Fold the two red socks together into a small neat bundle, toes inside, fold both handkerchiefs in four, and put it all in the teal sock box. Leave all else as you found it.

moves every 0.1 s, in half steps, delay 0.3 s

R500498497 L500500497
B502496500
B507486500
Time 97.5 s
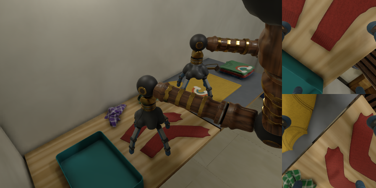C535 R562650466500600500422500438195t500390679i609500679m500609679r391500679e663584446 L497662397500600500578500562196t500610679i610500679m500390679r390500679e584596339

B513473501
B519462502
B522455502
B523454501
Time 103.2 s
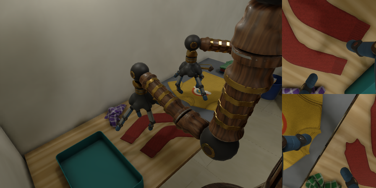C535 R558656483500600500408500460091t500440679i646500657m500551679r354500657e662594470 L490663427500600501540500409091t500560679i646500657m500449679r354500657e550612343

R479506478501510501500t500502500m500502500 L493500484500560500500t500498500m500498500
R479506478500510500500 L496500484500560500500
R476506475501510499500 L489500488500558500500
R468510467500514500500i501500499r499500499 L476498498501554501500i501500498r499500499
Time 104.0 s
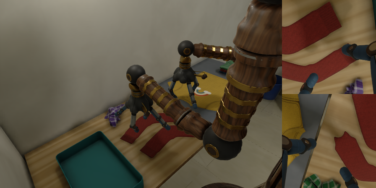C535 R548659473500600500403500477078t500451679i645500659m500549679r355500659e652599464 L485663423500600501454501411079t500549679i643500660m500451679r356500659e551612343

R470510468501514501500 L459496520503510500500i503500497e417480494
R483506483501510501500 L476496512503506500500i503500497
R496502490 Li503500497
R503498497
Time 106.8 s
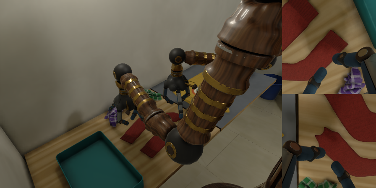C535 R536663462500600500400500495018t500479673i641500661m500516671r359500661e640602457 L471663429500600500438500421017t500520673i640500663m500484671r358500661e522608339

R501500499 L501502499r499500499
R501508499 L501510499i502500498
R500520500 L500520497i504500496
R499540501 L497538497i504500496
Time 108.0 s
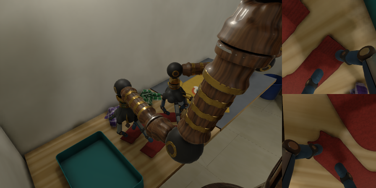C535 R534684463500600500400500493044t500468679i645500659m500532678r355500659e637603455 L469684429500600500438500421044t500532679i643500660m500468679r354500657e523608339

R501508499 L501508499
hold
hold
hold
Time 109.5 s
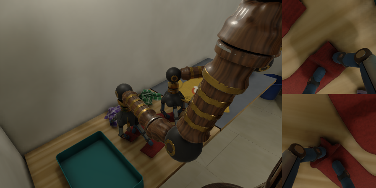C535 R532689463500600500400500493024t500478679i645500659m500522678r355500659e635603455 L469690430500600500438500421028t500524678i642500661m500476678r354500657e522608340

R494500500t500504500m500496500 L507502504t500496500m500504500
R494500500t500504501m500496501 L508500503t500496501m500504501
R497500500t500504501m500496501 L508500503t500496501m500504501
R497500500t500504500m500497501 L508500503t500496500m500504500
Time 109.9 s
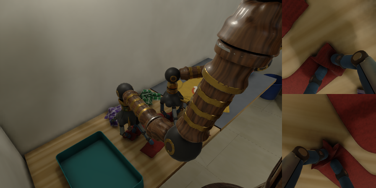C535 R531689463500600500400500493012t500485678i645500659m500516678r355500659e634602455 L470690431500600500438500421017t500518678i642500661m500482678r354500657e522608341

Rt500505500m500495500 Lt500495500m500505500
R500500500t500505500m500495500 Lt500495500m500505500
Rt500502500m500495500 L503500500t500495500m500505500
Rt500502499m500494501 Lt500495500m500506501
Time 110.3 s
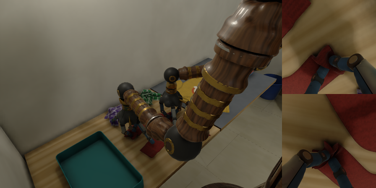C535 R529689462500600500400500493002t500490679i645500659m500511679r355500659e632602456 L471689432500600500438500421006t500513679i642500661m500488679r354500657e522608341

Rt500517490i499500501m500479487r501500501 Lt500498499m500507501
Rt500529481i495500504m500464472r505500504 Lt500489494i503500497m500514492r502500501
Rt500538473i492500507m500455458r508500507 Lt500475485i499500500m500530477r506500505
Ri492500507r508500507 Lt500464475i496500503m500543461r508500506
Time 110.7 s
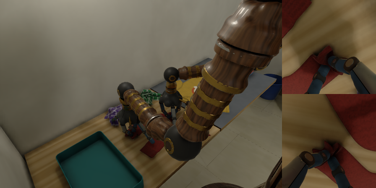C535 R529689462499600500400499493000t500489681i645500659m500509681r355500659e632602456 L471689433500600501438500421001t500511681i642500661m500491681r354500657e522608341

Ri492500506m500454459r508500506 Lt500464474i494500505m500547458r508500506
Ri492500506r508500506 Li495500504r508500506
Li496500503r508500505
R501500499i499500501r501500501 L503502497r508500505
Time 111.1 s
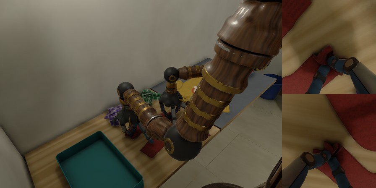C535 R529689462499600500400499493000t500491680i637500665m500510681r363500665e632602456 L471689433500600501438500421000t500509680i636500666m500491681r361500663e521608341

R501498499 L504498499i497500502r508500505
R500494500i499500500r501500500 L504494499r508500504
R500486500 L503486500r507500504
R499472499i498500501r502500501 L504472502i499500500r506500504
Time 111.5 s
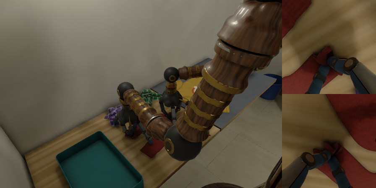C535 R529689462500600500400500493000t500492680i630500671m500510681r370500671e632602456 L471689433500600501438501421000t500509680i631500670m500490681r370500669e522608341

R499464499i495500503r505500503 L506464503i499500501r505500503
R497460497i494500503r506500503 L507462502i497500502r506500503
R496464498 L506462503i496500502r506500503e482496501
R497474500i496500502r504500502 L506472503i499500501
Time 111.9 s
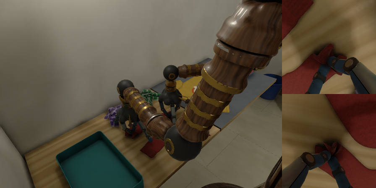C535 R528685462500600500400500493000t500492680i628500671m500510681r372500671e632601456 L472685433500600501438500421000t500509680i629500671m500490681r378500674e522608341

R500484500i495500502r505500502 L503484500i499500500
R501492499 L503492500i499500501
Ri496500501r504500502 Li501500499
Ri497500501r503500501
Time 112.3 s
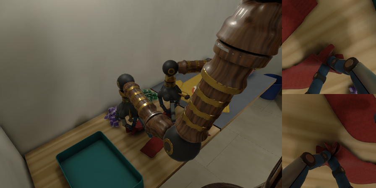C535 R527678462500600500400500493000t500492680i621500675m500510681r379500675e632601458 L472678434500600500439500421000t500509680i627500672m500490681r384500677e521608341

R503498500
hold
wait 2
L503498500
hold
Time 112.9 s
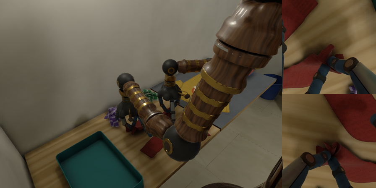C535 R527678462500600500400500493000t500492680i615500677m500510681r385500677e632601458 L472678434500600500438500421000t500509680i624500674m500490681r385500677e521608341

hold
R503498497 L504498499
R511496495e504498504 L510496496
R524492488500502500500 L517492492
R543486478500506500500 L531486484499504501500
R560482467500508500500e551516478 L543480478499506501500
R570478463500508500500e561502508 L550478477500506500500
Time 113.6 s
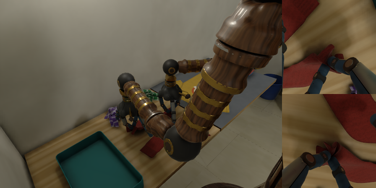C535 R529677462500600500400500494000t500492680i615500677m500510681r385500677e633601458 L473677434500600501438500421000t500509680i624500674m500490681r385500677e522608341

R573476463500508500500e563488531 L553478477499506499500
R576480463500508497500e562488524 L553480477497508500500
R573486463499508496500e556494507 L550484477499508501500
R562496460497508497500 L543494470
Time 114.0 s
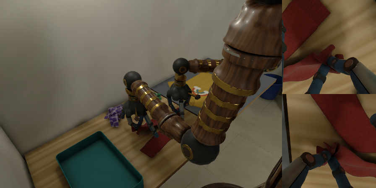C535 R541673455499600501400499499000t500492680i615500677m500510681r385500677e644604455 L482673429500600501435501424000t500509680i624500674m500490681r385500677e534611340

R548510457 L536508463499502501500
R535524455 L526526455
R526534455 L518536452
R521540455 L515540449497500500500e558488508
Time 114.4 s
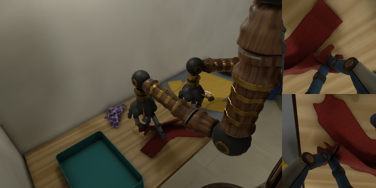C535 R555671446499600500400499505000t500492680i615500677m500510681r385500677e658602457 L492671424500600501432501426000t500509680i624500674m500490681r385500677e560612346

R521540455 L515540452e551488507
R518536461 L514538459
R515534469 L513536468
R509532478 L510532476
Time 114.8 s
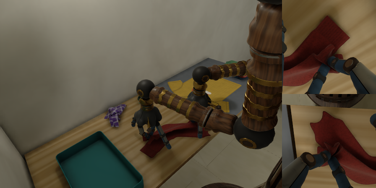C535 R561679437500600500400500505000t500492680i615500677m500510681r385500677e662601457 L496679414500600501432501427000t500509680i624500674m500490681r385500677e577609350

R505526482 L509526483
R503516489 L504518490
R502510493 L503510494
hold
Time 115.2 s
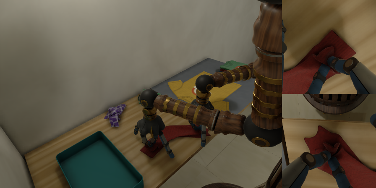C535 R563686431500600500400500505000t500492680i615500677m500510681r385500677e663602456 L499686408500600500432500427000t500509680i624500674m500490681r385500677e584608350

hold
hold
hold
R507500499t500535474i501500500m500454459r499500500 L496502493t500466475i506500497m500546459r499500500
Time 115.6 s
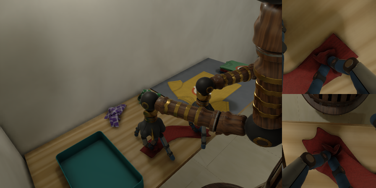C535 R563688430500600500400500505000t500492680i615500677m500510681r385500677e663602455 L499688407500600500432500427000t500509680i624500674m500490681r385500677e585607349

R511500497t500523482i508500496m500467472r492500496 L492502489t500478483i510500494m500533472r492500496
R514500497t500499494i517500491m500495490r483500491 L490500487t500501494i515500489m500504491r483500491
R516500499t500482499i526500484m500516498r478500487 L489500488t500519501i510500493m500483498r478500486
R516500499t500478501i519500487m500519500r478500485 L489500488t500521501i514500489m500480500r480500486
R514500497t500480502i514500489m500522503r485500489 L492498489t500518502m499477502r485500489e497500506
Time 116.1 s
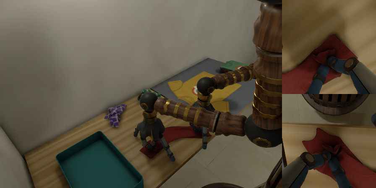C535 R565688430500600500400500505000t500492679i620500675m500511680r381500675e664602456 L498688406500600500432500427000t500509679i631500670m500490680r380500675e585607349

R510498499t500493501i505500496m500510502r492500493 L495498491t500506500i507500494m499490502
R504498499m500502501 Lt500501500i503500497m500498501r496500497
Rt500502500i503500497 Lt500497499m500501499
R500500497 Lt500491496i497500502m500511495r502500502
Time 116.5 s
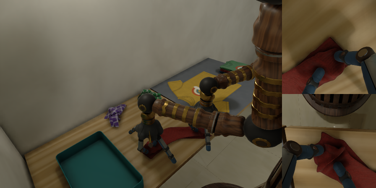C535 R568689430500600500400500505040t500470679i642500661m500529678r356500659e666600458 L496688404500600500432500427040t500530679i644500659m500470678r356500659e584608349

Ri501500499 Lt500486494i495500504m500518491r507500506
Lt500488494i493500505m500517492r510500508
Lt500507503i503500497m500493504r498500498
Rm500499500 Li508500494
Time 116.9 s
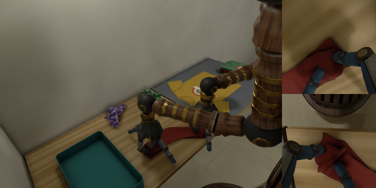C535 R568689430500600500400500505039t500471679i646500658m500529679r354500658e667600458 L496688404500600500432500427029t500524676i640500662m500475676r355500659e584608350

Lm500487507r493500494
Lt500504502
L500500497i505500496
R500500497 L497500497i505500496
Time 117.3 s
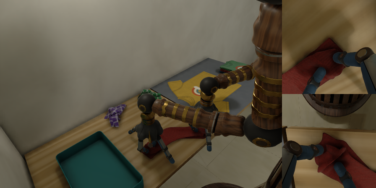C535 R568689430500600500400500505038t500471679i646500657m500529679r354500657e667600458 L496688404500600500432500427033t500527678i637500665m500475677r356500659e584608350

Li505500496
hold
hold
hold
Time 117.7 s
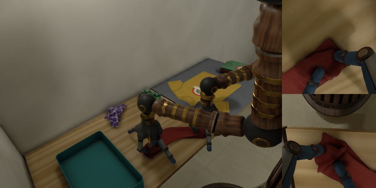C535 R568689430500600500400500505038t500471679i646500657m500529679r354500657e667600458 L495688404500600500432500427038t500529679i643500660m500472679r354500658e584608349

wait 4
R497502497t500505500m500495500
R496504498
R497504497t500505500m500495500
R499504499t500505500m500495500
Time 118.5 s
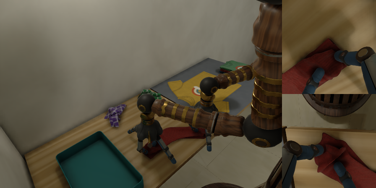C535 R568689430500600500400500505038t500471679i646500657m500528679r354500657e667600458 L495689404500600500432500427038t500529679i646500658m500472679r354500658e584608349

R499504499t500505500m500495500
R497504500t500505500m500496500
R496502498t500505500m500496501
R494502500t500505500m500496501e493508487
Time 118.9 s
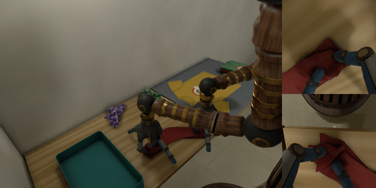C535 R567689430500600500400500505024t500478679i646500657m500521678r354500657e666601457 L495689404500600500432500427038t500529679i646500658m500472679r354500658e584608349

R494502500t500505500m501496501
R494502500t500506500m501496501
R494502500t500506500m500496501 L501498499
R496502498t500506499m500496500
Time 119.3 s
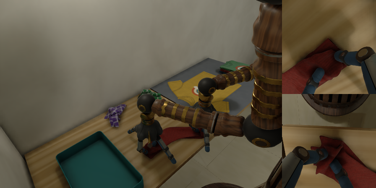C535 R566689430500600500400500505011t500484679i646500657m499515678r354500657e665601456 L495689404500600500432500427038t500529679i646500658m500472679r354500658e584608349

Rt500507499m500495500
Rt500503499m501498500
Rt500515491i496500503m501482489r503500503
R500504500t500527482i493500506m501466475r506500505
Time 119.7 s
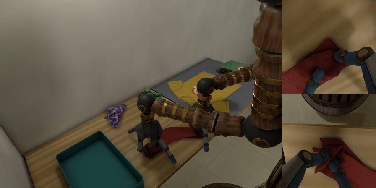C535 R564689430500600500400500505002t500489680i646500657m499510679r354500657e664602455 L495688404500600500432500427038t500529679i646500658m500472679r354500658e584608349

Rt500536473i492500506m501455461r508500506
Rt500535474i492500506r508500506
Ri492500506r508500506
Ri492500505r508500505
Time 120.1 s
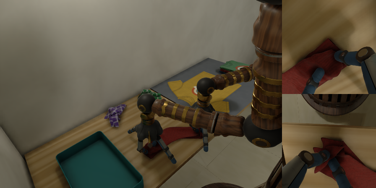C535 R564689430500600500400500505000t500490680i641500661m499510679r358500661e664602455 L496688404500600500432500427038t500529679i646500658m500472679r354500658e584608349

R500500500i492500505r508500505
R500498500i492500505r508500505
R500494500i492500505r508500505 L500492497
R499486499i491500505r508500504 L500480497
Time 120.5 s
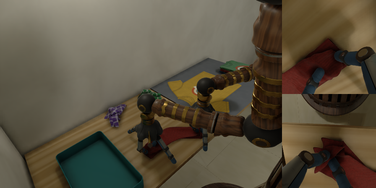C535 R564689430500600500400500505000t500490680i631500668m499510679r369500668e664602455 L495688404500600500432500427038t500529679i646500658m500472679r354500658e584608349

R496474498i491500504r508500504 L501464499
R493464498i493500503r507500504 L500450497
R493460498r505500503 L495442491e497500503
R490462498 L486442483e493500504
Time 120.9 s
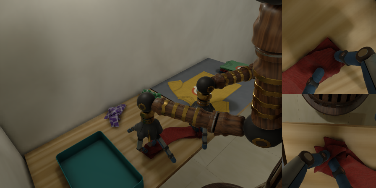C535 R564687430500600500400500505000t500490680i621500674m499510679r378500674e664602455 L495686404500600500432500427038t500529679i646500658m500472679r354500658e584608349

R484470498i499500501 L470448468e480504500
R483476497 L453452454e470508495
R483480497 L445456445501500501500e463512494
R484484498 L447462445e462510492
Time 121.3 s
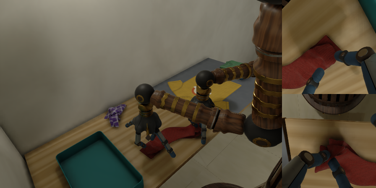C535 R562679430500600500400500505000t500490680i616500676m499510679r384500677e663602455 L493673402500600500432500427038t500529679i646500658m500472679r354500658e584608350

R487488498 L460472458e466508494
R493492498 L476482475
R497496500 L490490487
hold
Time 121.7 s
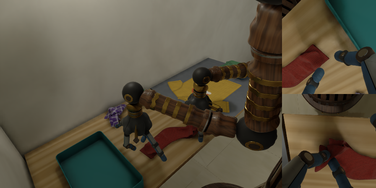C535 R558675430500600500400500505000t500490680i616500677m499510679r384500677e660603453 L482664391499600501432500427038t500529679i646500658m500472679r354500658e578609348

hold
hold
hold
hold
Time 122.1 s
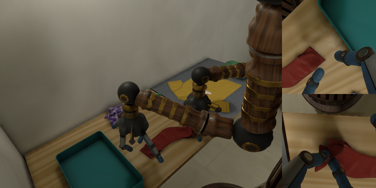C535 R557674430500600500400500505000t500490680i616500677m499510679r384500677e659604453 L480663388499600501432500427038t500529679i646500658m500472679r354500658e575610348

R492492497500496500500
R479484495500490500500
R461476491501478501500e458510482
R445472489503468500500e444514473
R439478489501466499500m501456462e440516461
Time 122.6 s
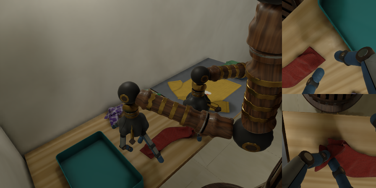C535 R556673430500600500400500503000t500490680i616500677m499510679r384500677e658604453 L480663388499600501432500427038t500529679i646500658m500472679r354500658e575610348

R442486489500468500500e444512462
R445492489501468501500e447506476
R448500489501470501500
R449506490501470501500
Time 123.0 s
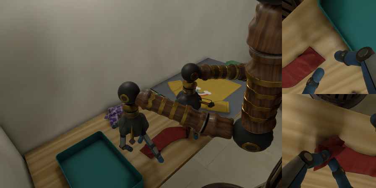C535 R544668428501600500402501480000t500490680i616500677m499510679r384500677e647607447 L480663389499600501432500427038t500529679i646500658m500472679r354500658e575610348

R448508492500470503500
R445516492500470503500
R444524490500468503500
R446530490500470503500
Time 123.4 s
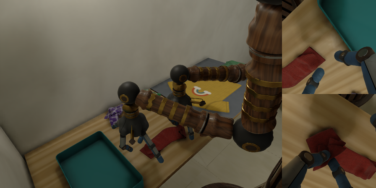C535 R533669426501600500409501458000t500490680i616500677m499510679r384500677e635607445 L480663388499600501432500427038t500529679i646500658m500472679r354500658e575610348

R455536493500476503500e455484510
R472542497500484503500e476494495
R487542498500492503500e490500493
R496534498500496503500e497500497
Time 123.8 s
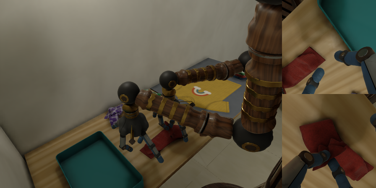C535 R521675424501600500421501439000t500490680i616500677m499510679r384500677e621602451 L480663388499600501432500427038t500529679i646500658m500472679r354500658e575610348

R500522500500498503500
R500510500
hold
hold
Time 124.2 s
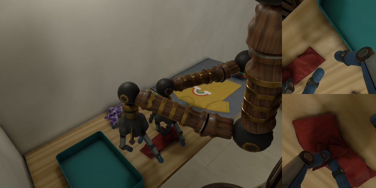C535 R517683424501600500425501434000t500490680i616500677m498510679r384500677e617601450 L480663388499600501432500427038t500529679i646500658m500472679r354500658e575610348

hold
hold
hold
R503498500
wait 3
Rt500526481i505500497m502465472r495500497
Rt500503492i517500491m502491489r483500491
Rt500484498i524500485m502515499r478500487
Rt500480500i520500487m502521501r480500487
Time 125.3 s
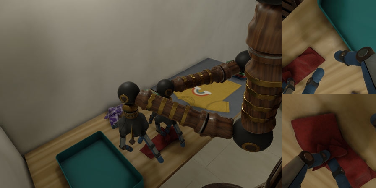C535 R517684424500600500425500434000t500490680i616500677m498510679r384500677e617601450 L480663388499600501432500427038t500529679i646500658m500472679r354500658e575610348

Rt500479502i515500489m501525504r485500489
Rt500492501m500512502
Rt500499501m500503501
Rt500502500i501500499r498500498
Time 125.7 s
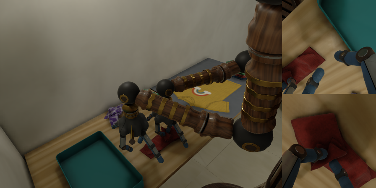C535 R517684424500600500425500434022t500477678i637500664m500519677r363500665e617601450 L480663388499600501432500427038t500529679i646500658m500472679r354500658e575610348

hold
Rt500501500
Rr497500497
hold
